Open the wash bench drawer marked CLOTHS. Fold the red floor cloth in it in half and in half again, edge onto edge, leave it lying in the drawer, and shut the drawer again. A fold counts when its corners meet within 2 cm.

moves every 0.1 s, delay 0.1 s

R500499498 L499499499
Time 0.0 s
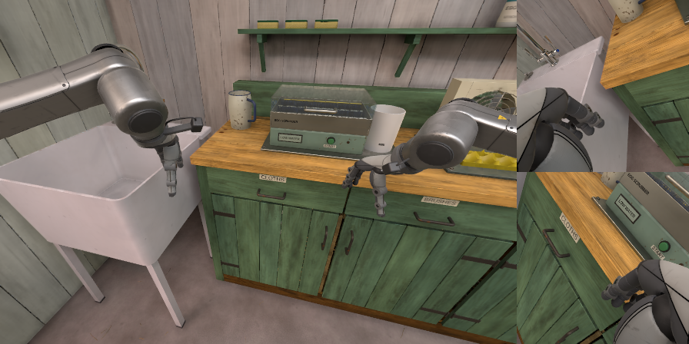C533 R566592361500600500473500596104t509490633i525612635m507613635r489613631e642544283 L448575361500600500527500404104t509510633i525388635m506387635r489387631e379535294

Rt501503501i500497501m500496500r500496500 L501501500501501500500t501496501i500504501m500504500r500504500
Rt501507501i500493501m500493500r500493500 L505503501503502499500t501493501i500507501m500507500r500507500
Rt502510500i500490500m500490500r500490500 L510508505506503498500t501491500i500509500m500510500r500510500
Rt502510500i500490499m500490500r500490500 L516514509509505497500t502490500i500509500m500510500r500510500
Rt501509500i500491499m500490500r500490500 L521518511511507496500t502490500i500510500m500511500r500510500
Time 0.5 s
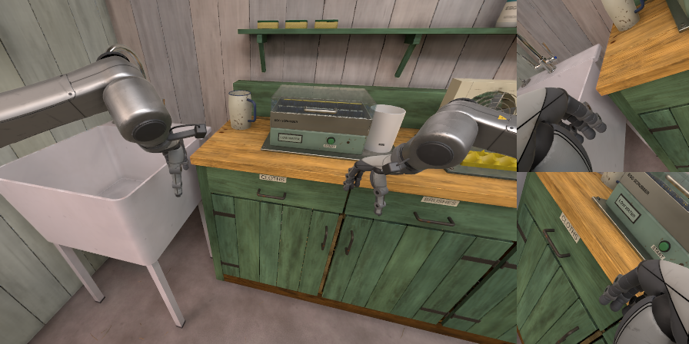C533 R566592360500600500473500596087t510499634i525602636m506604635r489604631e642544283 L451578364502600506524506403088t510501634i525397636m506397635r489396631e379537294

Rt501509500i500491500m500490500r500490500 L524521513513509496500t502490500i500510500m500511500r500510500
Rt502510500i500491500m500489500r500490500 L526523514514509495500t502490500i500510500m500511500r500511500
Rt502510500i500490500m500489500r500489500 L526523515515509495500t502490500i500509500m500510500r500511500
Rt501508500i500495500m500495500r500495500 L526523515515509495500t502490500i500510500m500510500r500511500
Rt501503500i500495500m500496500r500496500 L526523515515509495500t502491500i500510500m500510500r500510500
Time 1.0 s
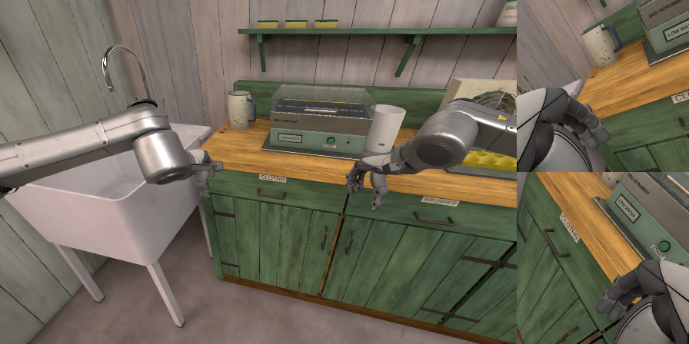C533 R566592360500600500473500596057t513514634i525587635m506587635r489587631e642544283 L466590373512595529509528404055t513485634i525413636m506414635r489414631e381548297

Rt500502500 L526524515515509495500t501491500i500506499m500505500r500505500
Rt500506500i500496500m500497500 L525524515515509495500t500498500i500505500m500505500r500505500
Rt500501500i500499500m500499500 L522520513513508496500t500498500i500504500
Rt500504500i500498500m500498500 L516515509510506497500t500498500i500502500m500501500
Rt500498500i500501500m500501500 L513512507508505497500t501487497i499507498m500503499e506529499
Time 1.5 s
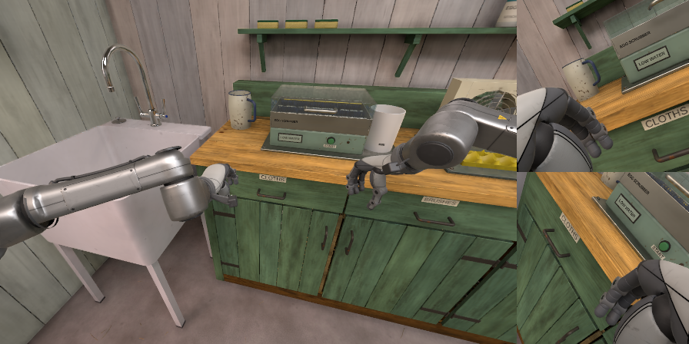C533 R566592360500600500473500596048t513519634i525583635m506583635r489585631e642544283 L480601382525584548497550413037t514477634i525424636m506423635r489423631e385565300

Rm500501500 L517511505507506497500t500498500i500501500m500501500e513568491
Rm500501500 L522507504508506498500t500496500i500503500m500502500e534616477
L515506506508504498500t499505502i501497501m500499501e558632463
L499510508506501497500e573616453
L495513507505500497500t499503500m500499500e550567466
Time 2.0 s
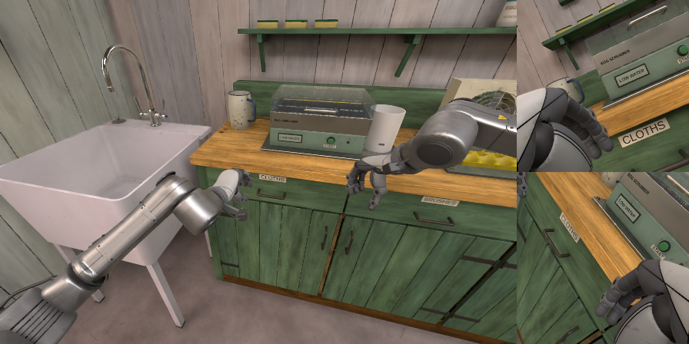C533 R566592360500600500473500596050t513518634i525584635m506584635r489585631e642544283 L489606386533577555491560421031t515472634i525426635m506425636r489424631e400607291

L502512506506501498500e520524485
L508509506507503498500e507507495
L515514509509505497500
L521520513512507496500
R500499499 L523522514513508496500
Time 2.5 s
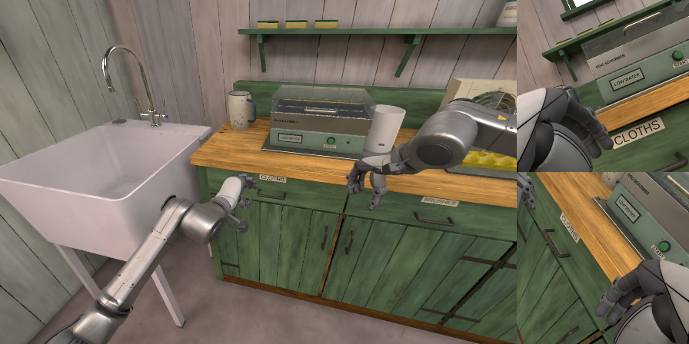C533 R566592360500600500473500596050t513518634i525584635m506584635r489585631e642544283 L494613391540568562490570430034t515474634i525424636m506424635r489424631e413625282

L521520514512508496500
L516514510509506496500
L510508506506504497500
L504503502
R500498498
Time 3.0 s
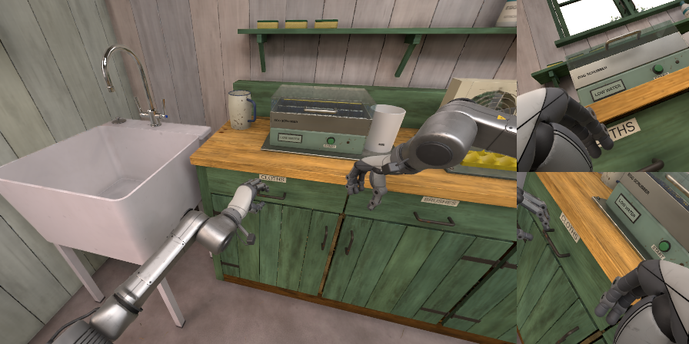C533 R566592361500600500473500596050t513518634i525584635m506584635r489585631e642544283 L503621397551554567487582444034t515474634i525424636m506424635r489424631e416624285

hold
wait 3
L500498499
R500498497 L499497498
hold
hold
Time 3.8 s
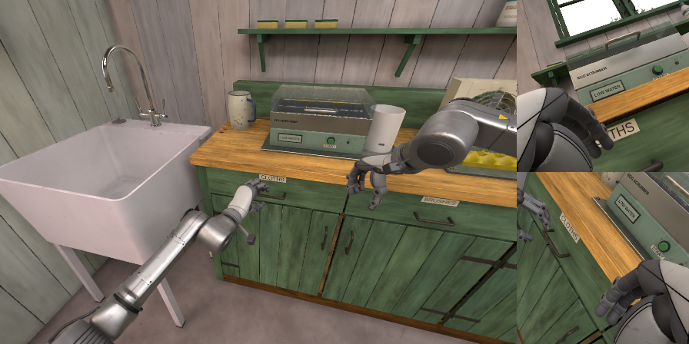C533 R566592360500600500473500596050t513518634i525584635m506584635r489585631e642544283 L503621397551554567487582444034t515474634i525424636m506424635r489424631e416624285

hold
L502501502t500499500i500502500m500501500r500501500
L506504504t501496500i500504500m500504500r500504500
L511507508t501492499i499505499m500502499
L514510513t500499500i500502500m500501500r500501500
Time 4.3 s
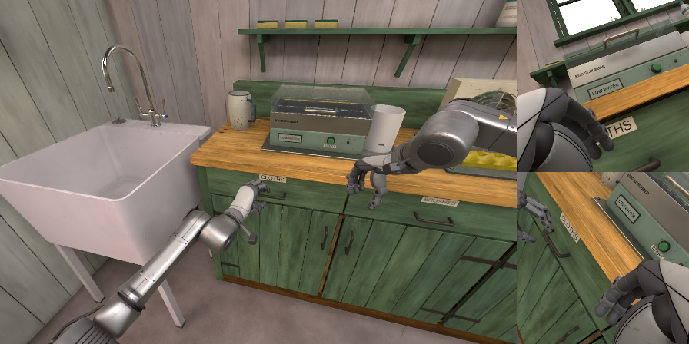C533 R566591360500600500473500596050t513518634i525584635m506584635r489585631e642544283 L505623399551554567487582444029t515472634i525427636m506426635r489426631e417623286

L516511515t500499500i500502500m500501500r500501500
L515511513t500491498i499506499m500504500
L511507510t500501500i500499500m500501500
L507504506
Lm500499500
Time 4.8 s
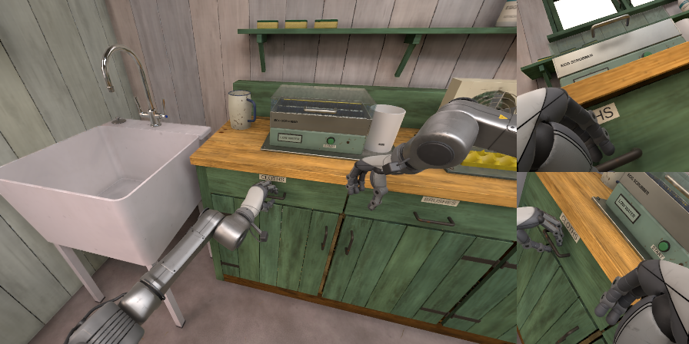C533 R566592360500600500473500596050t513518634i525584635m506584635r489585631e642544283 L512628406551554567487582444021t516467633i524430635m506429635r489428631e427620291

Li500499500
hold
Lt500499500i500502500m500501500r500502500
Lt501496500i500504500m500504500r500505500
Li500505500m500504500r500505500
Li500505500m500504500r500505500
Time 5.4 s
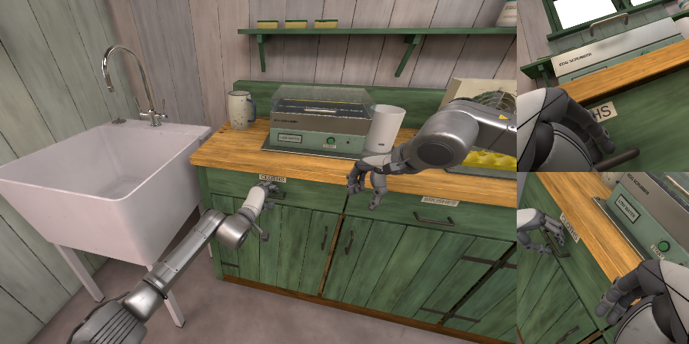C533 R566591360500600500473500596050t513518634i525584635m506584635r489585631e642544283 L513629406551554567487582444021t516468634i525431635m506431635r489431631e429620291

Lt500497500i500505500m500504500r500505500
Li500505500m500504500r500505500
Lt500497500i500505500m500505500r500505500
Lt500497500i500505500m500505500r500505500
Lt500497501i500505500m500505500r500505500
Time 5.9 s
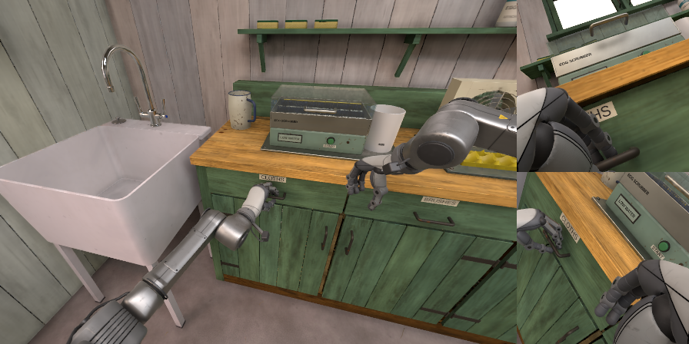C533 R566591360500600500473500596050t513518634i525584635m506584635r489585631e642544283 L513629406551554567487582444010t516464634i525439636m506437635r489439631e429620291

Lt500497500i500501499m500505500r500505500
Lt501496500i500500499m500505500
Lt500499500i500503499m500499500r500502500
Lt501487496i498511497m500502498r500503500
Lt503476490i497517494m500505496r500502500
